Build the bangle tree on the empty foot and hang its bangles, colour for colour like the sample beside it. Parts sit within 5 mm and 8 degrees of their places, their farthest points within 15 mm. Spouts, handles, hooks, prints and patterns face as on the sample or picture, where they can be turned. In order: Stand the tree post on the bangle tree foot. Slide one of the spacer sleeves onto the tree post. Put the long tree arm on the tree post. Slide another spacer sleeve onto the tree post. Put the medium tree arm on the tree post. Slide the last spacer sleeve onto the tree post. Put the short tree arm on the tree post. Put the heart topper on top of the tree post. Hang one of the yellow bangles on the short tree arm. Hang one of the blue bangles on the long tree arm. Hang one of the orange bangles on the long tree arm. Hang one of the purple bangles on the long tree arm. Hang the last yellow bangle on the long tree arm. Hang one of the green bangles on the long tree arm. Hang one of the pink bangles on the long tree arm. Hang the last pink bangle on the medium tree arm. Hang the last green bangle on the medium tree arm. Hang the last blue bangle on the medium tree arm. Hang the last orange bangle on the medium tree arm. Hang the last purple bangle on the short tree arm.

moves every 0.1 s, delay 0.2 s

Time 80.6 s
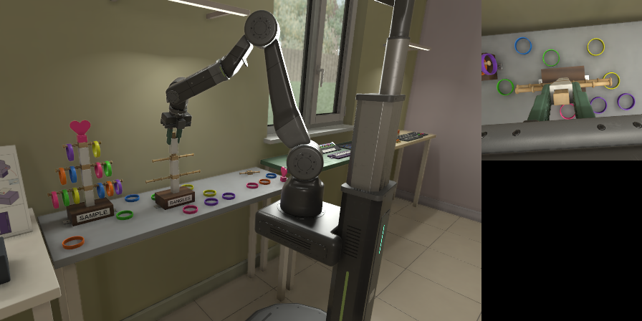C516 R431567541478594527576500565028e515463493

hold
hold
R501501500500500500512
hold
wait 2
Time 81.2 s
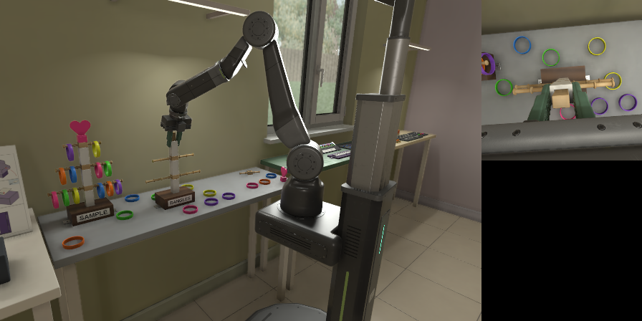C516 R431568541478594526576500565028e514464493

R502495499
R504486497
R502477499500499500500
R497469505500497500500
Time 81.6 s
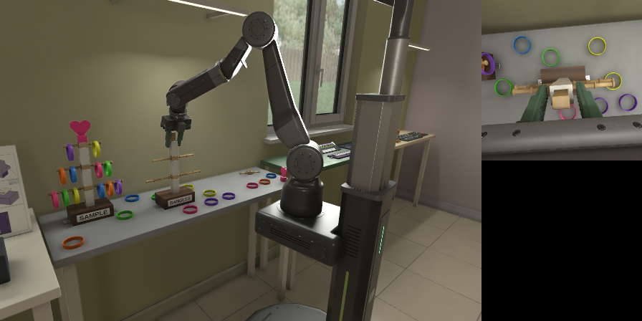C516 R431568541478594526576500565040e514464493

R493473519499494500500
R492486537499490500500
R499502547499487499500
R513513548499487498500
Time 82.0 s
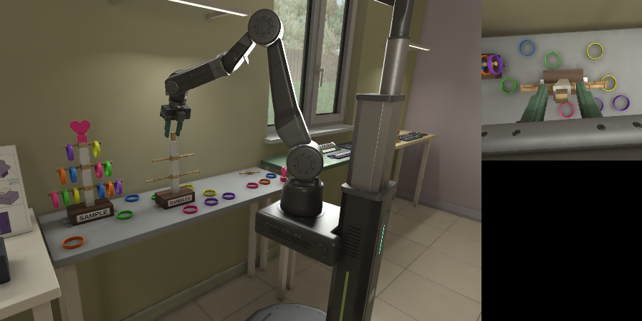C516 R429558544477594525573500568040e518462493

R526518544499487498500
R532521540500487498500
R534523537500488498500
R535523536500488498500
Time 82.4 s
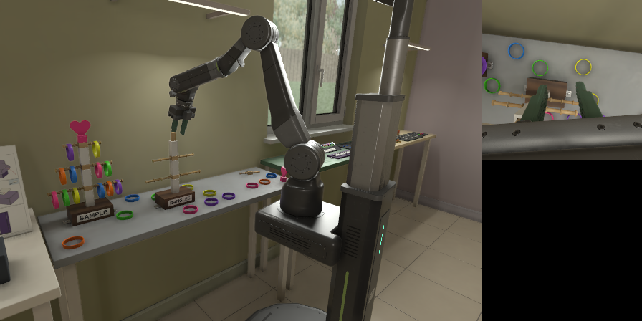C516 R433562564475595518559500581040e514465503

R536523536500488498500
R537523535500488498500
R537524534500488497500
R537523534500488497500
